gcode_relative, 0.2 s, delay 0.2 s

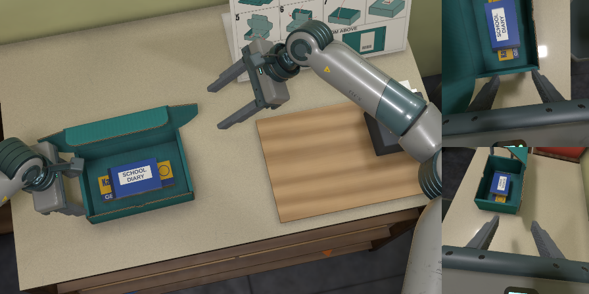R 724 -115 158, -1 65 -76, 100 2 0, 75. L 629 219 82, 1 -18 -98, -100 -2 0, 74. Base. Camera 255 -6 1324, 31 -7 -95, -22 -97 0

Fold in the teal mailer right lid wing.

T1 G91 G1 X11.1 Y27.8 Z-7.8
T2 G91 G1 X0.1 Y0.3 Z-0.2 A0.0 B0.0 C0.0 S74.7
